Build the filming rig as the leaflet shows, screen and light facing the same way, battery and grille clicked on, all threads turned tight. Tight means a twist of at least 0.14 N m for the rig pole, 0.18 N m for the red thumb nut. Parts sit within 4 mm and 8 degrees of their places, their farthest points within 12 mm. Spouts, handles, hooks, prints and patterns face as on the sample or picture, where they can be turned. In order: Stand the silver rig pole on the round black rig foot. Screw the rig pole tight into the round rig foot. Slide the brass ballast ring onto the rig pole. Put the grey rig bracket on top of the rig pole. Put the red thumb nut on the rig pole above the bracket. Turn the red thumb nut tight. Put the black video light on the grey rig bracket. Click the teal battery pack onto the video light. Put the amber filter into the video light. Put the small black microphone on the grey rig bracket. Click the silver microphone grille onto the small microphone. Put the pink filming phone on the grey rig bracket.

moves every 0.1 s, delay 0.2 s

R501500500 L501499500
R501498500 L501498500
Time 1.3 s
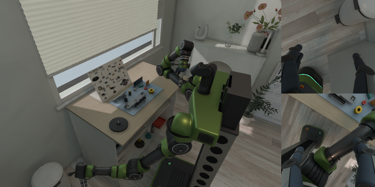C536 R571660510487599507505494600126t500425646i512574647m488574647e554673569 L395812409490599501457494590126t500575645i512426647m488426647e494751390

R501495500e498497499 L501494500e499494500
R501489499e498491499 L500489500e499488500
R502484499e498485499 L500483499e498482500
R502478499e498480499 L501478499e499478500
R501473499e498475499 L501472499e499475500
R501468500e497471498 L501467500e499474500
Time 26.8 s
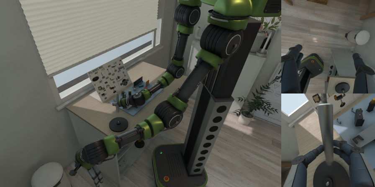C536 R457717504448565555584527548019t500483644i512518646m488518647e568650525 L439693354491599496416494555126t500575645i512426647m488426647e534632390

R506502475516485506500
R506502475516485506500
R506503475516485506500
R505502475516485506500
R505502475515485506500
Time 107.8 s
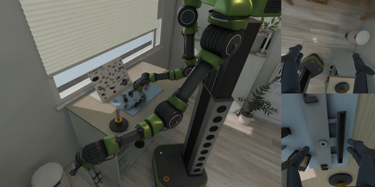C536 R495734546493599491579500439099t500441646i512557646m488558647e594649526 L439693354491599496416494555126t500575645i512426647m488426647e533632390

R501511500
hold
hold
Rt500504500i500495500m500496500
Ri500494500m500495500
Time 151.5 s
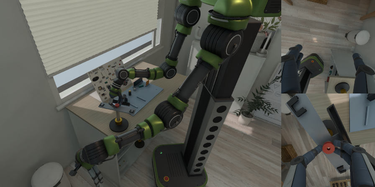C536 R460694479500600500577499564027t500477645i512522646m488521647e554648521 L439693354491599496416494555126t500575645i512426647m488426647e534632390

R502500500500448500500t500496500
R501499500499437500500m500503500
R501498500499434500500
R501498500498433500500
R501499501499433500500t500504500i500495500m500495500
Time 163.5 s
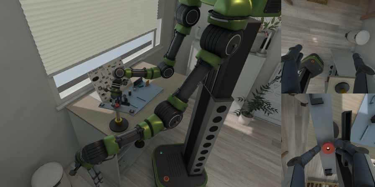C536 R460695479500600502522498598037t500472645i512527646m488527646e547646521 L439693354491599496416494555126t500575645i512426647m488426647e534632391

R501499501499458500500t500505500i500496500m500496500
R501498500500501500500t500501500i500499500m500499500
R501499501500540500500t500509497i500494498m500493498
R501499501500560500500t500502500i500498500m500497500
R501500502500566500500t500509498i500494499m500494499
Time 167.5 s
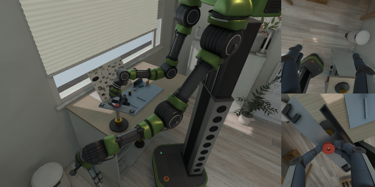C536 R460694479501600501576499565031t500475645i512523646m488523646e553648521 L439693354491599496416494555126t500575645i512426647m488426647e534632391

R501499500498435500500
R501499501498434500500t500498500
R501498500498433500500t500503500i500497500m500497500
R501498501499433500500i500496500m500496500
R501498500499441500500
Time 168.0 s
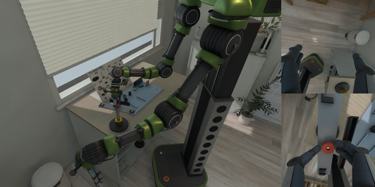C536 R460695479500600501491499600037t500473645i512526646m488527646e542645520 L439693354491599496416494555126t500575645i512426647m488426647e534632391

R501499501499479500500t500504501i500496501m500496501
R501499501500522499500t500500501i500500501m500501500
R501500501500553500500t500509497i500493498m500493498
R501499501500564500500t500502500i500498500m500498500
R501499501500566501500t500510497i500492498m500493499
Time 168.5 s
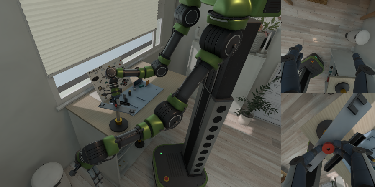C536 R460695479500600501475499597028t500477645i512521647m488522646e539644519 L439693354491600496416494555126t500575645i512426647m488426647e534632391

R500499502500567501500t500510497i500493498m500494498
R499500502500566501500t500504499i500498499m500499499
R499499502500561501500t500499500i500502500m500502500
R499499502500543501500t500497500i500503500m500504500
R500499501500519501500t500496500i500504500m500505500
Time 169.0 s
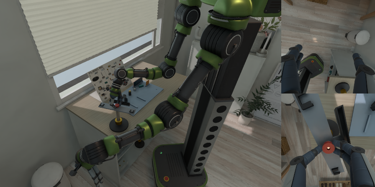C536 R460695479501600501561499580024t500478645i512520646m488520646e551648521 L439693354491600496416494555126t500575645i512426647m488426647e534632390

R501500501500486501500t500496500i500504500m500504500
R502500501500458500500i500504500
R502499501500441500500t500498500i500504500m500502500
R501498500499435500500t500498500m500502501
R501499500498434500500m500502501
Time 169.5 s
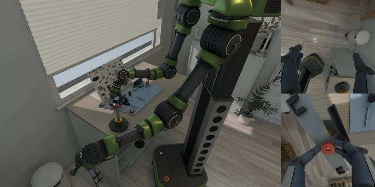C536 R460695479501600501558499581035t500473645i512525646m488525646e553648521 L439693354491599496416494555126t500575645i512426647m488426647e534632391

R501499500498433500500t500504500i500496500m500497500
R501499500499433500500m500495500
R501498500499441500500
R501498501499479499500t500501500i500499500m500499500
R501499501500522499500t500509497i500494498m500494498
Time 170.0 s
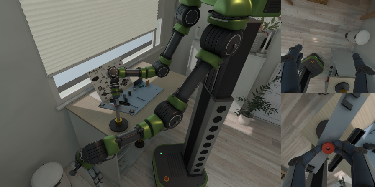C536 R460695479499600501462499593031t500476645i512524646m488523646e539644519 L439693354491599496416494555126t500575645i512426647m488426647e534632391

R501500501500553500500t500502500i500498500m500498500
R501499501500564500500t500508498i500494499m500494499
R500499502500566501500t500517493i500488496m500486495
R500499502500566501500t500517493m500487496
R500499502500566501500t500505498i500497499m500497499
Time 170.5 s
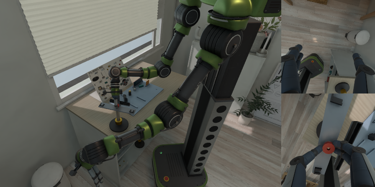C536 R460695479500600501505499600023t500479645i512520646m488520646e543645520 L439693354491599496416494555126t500575645i512426647m488426647e534632391

R500499502500561501500t500497501i500503501m500503501
R500499501500543501500t500496501i500504501m500505501
R500499501500519501500t500495500i500505500m500505500
R501500501500486501500t500496500i500505500m500505500
R502500501500458500500t500497500
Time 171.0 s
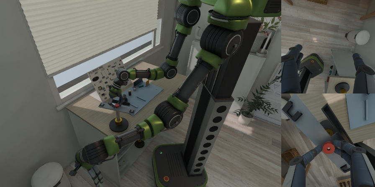C536 R460694479501600500579499562028t500477645i512522646m488522646e554648521 L439693354491599496416494555126t500575645i512426647m488426647e534632390

R501499500500441500500t500498500i500503500m500503500
R501498500499435500500t500498501i500502501
R501499500498433500500
R501499500498433500500t500503501i500497501m500497501
R501498501499433500500t500505500i500495500m500496500
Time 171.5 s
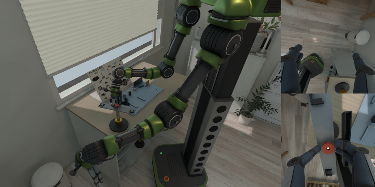C536 R460695479500600502522498598037t500472645i512527646m488527646e548647521 L439693354491599496416494555126t500575645i512426647m488426647e534632391

R502498501499441500500t500505500i500495500m500495500
R501498501499479499500t500501500i500499500m500499500
R501500501500522499500t500509497i500494498m500494498
R501500501500553500500t500517493i500487495m500488496
R501499502501564500500t500522490i500483494m500483494
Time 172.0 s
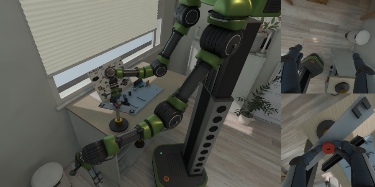C536 R460695479499600500451500587029t500476646i512522647m488523646e535642518 L439693354491600496416494555126t500575645i512426647m488426647e534632391

R500499502500567500500t500517493i500489496m500487496
R500499502500567501500t500513495i500492497m500490497
R501499502500566501500t500504499i500498499m500497499
R501498502500562502500t500499500i500501500m500501500
R500498501500544502500t500498500i500503500m500503500
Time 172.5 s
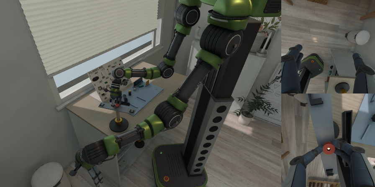C536 R460695479501600501552498585022t500479644i512518645m488520645e551647521 L439693354491600496416494555126t500575645i512426647m488426647e534632391

R500499501500520502500t500497500i500504500m500504500
R501499501500486501500t500497500i500504500m500504500
R502500501500458500500
R501499500499441500500t500497501i500504501
R500499500499435500500i500504501m500502501
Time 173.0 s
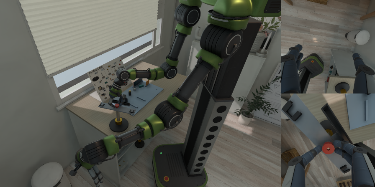C536 R460695479500600501572499570031t500476644i512522645m488524646e554648521 L439693354491599496416494555126t500575645i512426647m488426647e534632391

R501499500499434500500t500498501
R501498501499433500500t500503501i500497501m500497501
R501498501499433500500t500504500m500496500
R501498501498437499500t500505500i500496500m500495500
R502499500499457499500t500504499m500497499
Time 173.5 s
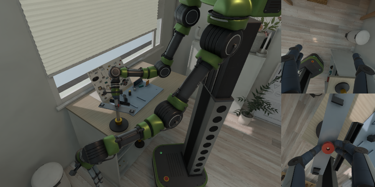C536 R460695479499600501481499598033t500475646i512524646m488525647e543645520 L439693354491599496416494555126t500575645i512426647m488426647e534632391

R502499500499478499500t500513495i500491497m500490497
R502499501t500520492i500485495m500485495
Rt500515494i500489496m500488496
Rt500512496i500492498m500489497
R501498502500504500500t500509498i500495499m500492498
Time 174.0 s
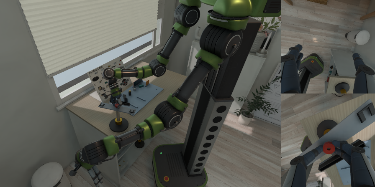C536 R460695478500600500437500578022t500481644i512518645m488520646e533641517 L439693354491600496416494555126t500575645i512426647m488426647e534632391

R500499502501523500500t500510497i500494498m500491497
R500499502501544500500t500508498i500495499m500492498
R500499502501560500500
R500499502500566501500i500496499
R500499502500567501500m500493498
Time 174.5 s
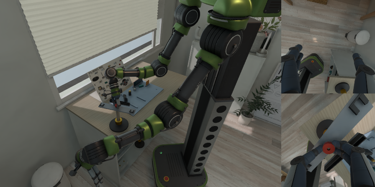C536 R460695479500600501465499594022t500480645i512518646m488520646e536642518 L439693354491600496416494555126t500575645i512426647m488426647e534632391

R500500503500567501500t500505498i500498499m500496499
R500500503500566501500t500502500i500499500m500499500
R500499503500562501500t500499500i500501500m500501500
R500499501500544502500t500498500i500502500m500502500
R501498501500520502500t500497500i500504500m500503500
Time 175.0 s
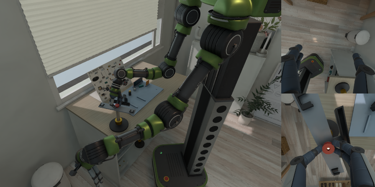C536 R460695479502600501560498580024t500478645i512518646m488521646e550647521 L439693354491600496416494555126t500575645i512426647m488426647e534632391

R502499500500485501500t500496500i500505500m500504500
R502499500500458500500t500495500i500507500m500505500
R501499500500440500500
R501499500499435500500i500504501
R501499501498434500500
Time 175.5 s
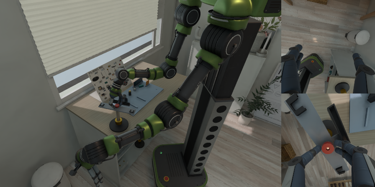C536 R460695479501600502550498587037t500473645i512526646m488527647e551648521 L439693354491599496416494555126t500575645i512426647m488426647e534632391

R501498501498434500500t500504500i500497500m500496500
R501498501499433500500i500495500m500495500
R501498500499441499500t500504500i500495500m500495500
R501499500499479499500i500499500m500499500
R501499501500522499500t500509497i500493498m500493498
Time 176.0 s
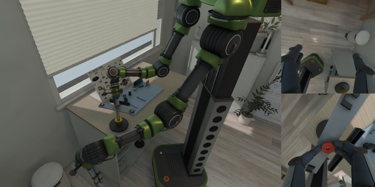C536 R460695479499600501462499593032t500475645i512524647m488524647e540644519 L439693354491599496416494555126t500575645i512426647m488426647e534632391

R501500502501553500500t500520492i500485495m500484495
R501499502501564500500t500529486i500478491m500477491
R500499502500567501500t500524489i500483494m500483494
R499499502500567501500t500516494i500489496m500489496
R499498502500566501500t500505499i500496499m500497499
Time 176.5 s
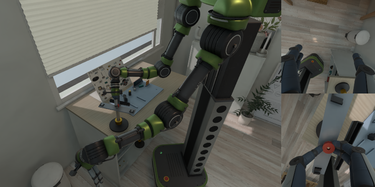C536 R460695479501600502515498599021t500480644i512519645m488517645e545646521 L439693354491599496416494554126t500575645i512426647m488426647e534632391

R499498502500562502500t500499500i500501500m500501500
R500498502500544502500t500498500i500502500m500503500
R500499502500520502500t500497500i500504500m500503500
R501499502500485501500t500497500i500504500m500503500
R501500501500458500500
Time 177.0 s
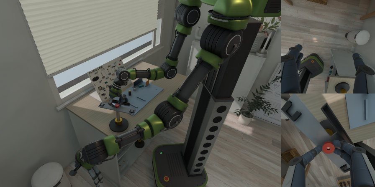C536 R460694479501600500579499561027t500477644i512520645m488521646e554648521 L439693354491599496416494555126t500575645i512426647m488426647e534632391

R501499500499441500500t500499500i500503500m500504500
R501499499499435500500m500503500
R501499500499433500500t500499501i500502501
R501498500499433500500t500502501i500498501m500497501
R501498501498433500500t500503501i500497501
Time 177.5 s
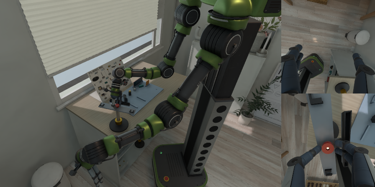C536 R460695479500600502512498599034t500474644i512525646m488525646e545646521 L439693354491599496416494555126t500575645i512426647m488426647e534632391

R502498501498438499500t500504500i500496500
R502499501499457499500t500503499m500498499
R502499501500478499500t500513496i500490497m500490497
Rt500522491i500483494m500483494
Rt500521491
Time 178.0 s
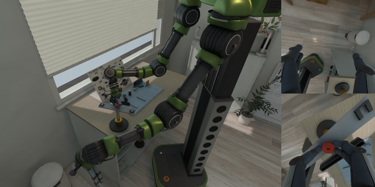C536 R460695479499600500440499580027t500477645i512521646m488521646e534641518 L439693354491600496416494555126t500575645i512426647m488426647e534632391

Rt500519492m500485495
Rt500521491i500484494m500483494
Rt500531483i500475489m500474489
Rt500533481i500474488m500473488
R501498502t500533481m500473488
hold
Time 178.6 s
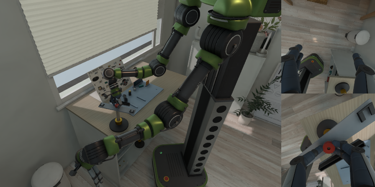C536 R461695479500600501437500578021t500480644i512518645m488519645e533641517 L439693354491600496416494555126t500575645i512426647m488426647e534632391

Rt500533482
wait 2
R501498502500505500500
R501498502500510500500
R501498502500514501500
R501498502500516501500
R501498502499516500500
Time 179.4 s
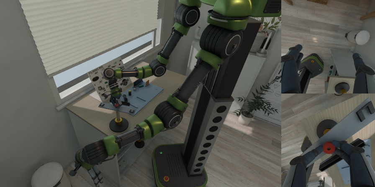C536 R460695478500600501441499580021t500481644i512518645m488519645e534641517 L439693354491600496416494555126t500575645i512426647m488426647e534632391

R501498502499516500500
R501498502500515500500
R501498502500515501500
R501498502500516500500
R501498502500516500500i500475489m500472487
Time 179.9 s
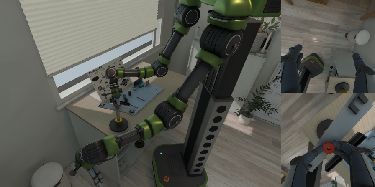C536 R460695478500600501462499592021t500481644i512518645m488519645e538643519 L439693354491600496416494555126t500575645i512426647m488426647e534632391

R501498502500516500500
R501498502500515501500
R501498502499516501500
R501498502499516501500
R501498502500516500500
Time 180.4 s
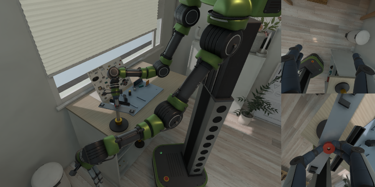C536 R460695478500600501481499598021t500481644i512517645m488519645e541644520 L439693354491600496416494555126t500575645i512426647m488426647e534632391

R501498502500515500500
R501498502500515500500
R501498502500516501500
R501498502500516501500
R501498502500516501500
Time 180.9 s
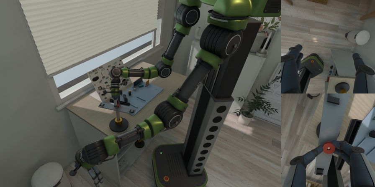C536 R460695478500600501504499600021t500481644i512517645m488519645e544646520 L439693354491600496416494555126t500575645i512426647m488426647e534632391

R501498503499515501500
R501498502499515500500
R501498502500516500500
R501498502500516500500
R501498502500516501500
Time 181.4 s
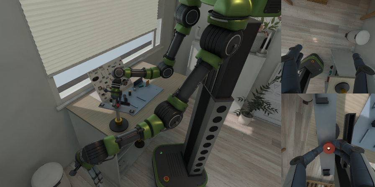C536 R460695479500600501528499596020t500481644i512517645m488519645e548647521 L439693354491600496416494555126t500575645i512426647m488426647e534632391

R501498502500515501500
R501498502500510501500
hold
hold
hold
